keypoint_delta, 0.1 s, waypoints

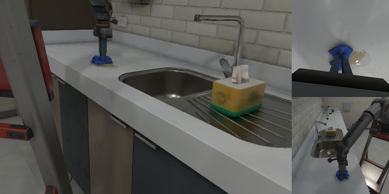R -222 309 1418, 0 100 0, 61 0 -79, 10. Camera 1193, 2 35 94, 100 -5 0

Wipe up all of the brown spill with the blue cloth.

R524499485503499499497500506
